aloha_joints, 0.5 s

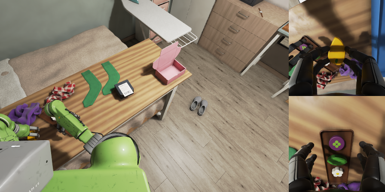R joints -35 7 47 50 136 125 37, 488 87 65, 4 4 -100, -70 72 0, 118, tips 19 -68 147, 18 67 147, -18 66 147, -18 -67 147. L joints 13 -37 84 73 119 151 15, 429 270 162, 11 0 -99, 0 100 0, 35, tips 19 26 146, 18 -25 146, -18 -26 146, -18 26 146. Torso joints 728. Base. Camera -11 -226 1057, 49 -21 -85, -31 -95 5
[0.221, -0.650, 1.474, 1.269, 2.077, 2.634, 0.268, 0.28, 0.019, 0.026, 0.146, 0.018, -0.025, 0.146, -0.018, -0.026, 0.146, -0.018, 0.026, 0.146, -0.606, 0.115, 0.828, 0.873, 2.379, 2.190, 0.637, 0.94, 0.019, -0.068, 0.147, 0.018, 0.067, 0.147, -0.018, 0.066, 0.147, -0.018, -0.067, 0.147, 0.728, 0.000, 0.000, 0.000]

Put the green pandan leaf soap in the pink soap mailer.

[0.222, -0.650, 1.474, 1.269, 2.077, 2.634, 0.268, 0.16, 0.019, 0.014, 0.142, 0.018, -0.008, 0.140, -0.018, -0.008, 0.141, -0.018, 0.008, 0.140, -0.608, 0.135, 0.813, 0.868, 2.371, 2.196, 0.695, 0.84, 0.019, -0.059, 0.147, 0.018, 0.060, 0.147, -0.018, 0.060, 0.147, -0.018, -0.060, 0.147, 0.727, 0.000, 0.000, 0.000]
